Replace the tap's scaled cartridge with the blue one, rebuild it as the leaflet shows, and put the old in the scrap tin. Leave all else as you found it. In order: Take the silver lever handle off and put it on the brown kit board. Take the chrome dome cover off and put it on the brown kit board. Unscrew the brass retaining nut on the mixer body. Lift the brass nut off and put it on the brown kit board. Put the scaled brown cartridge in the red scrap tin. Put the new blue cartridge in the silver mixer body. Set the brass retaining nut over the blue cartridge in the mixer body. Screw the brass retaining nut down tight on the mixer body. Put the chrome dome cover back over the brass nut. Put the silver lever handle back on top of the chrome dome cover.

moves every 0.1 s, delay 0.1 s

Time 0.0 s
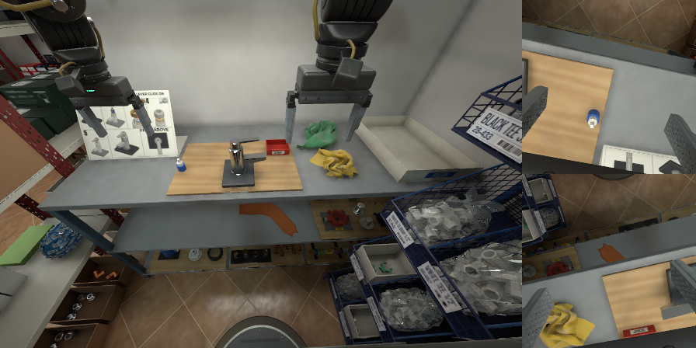C544 R529554326500600500400500495110e584487297 L414564348500600500400500496110e393495289

hold
B502500504
B507500514
B514500528
B520501542
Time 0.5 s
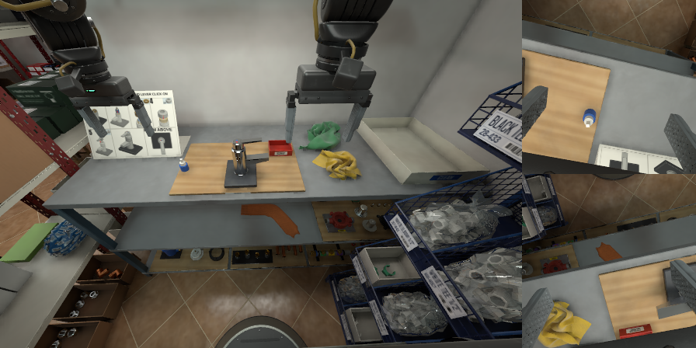C544 R529553326500600500400500495110e585487296 L413563348500600500400500496110e393495290

R497501503 L496502502 B525501553
R496501502 B530502562
B534502568
B536502571
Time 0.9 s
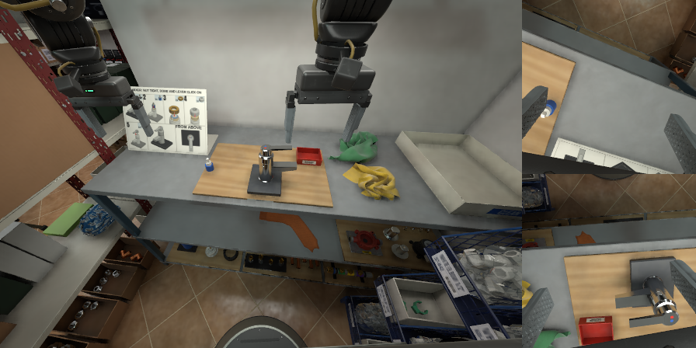C544 R529554326500600500400500495110e586487293 L413564347500600500400500496110e394495290

B536502573
B535502573
L499500499 B533502569
R499499499 B529502560
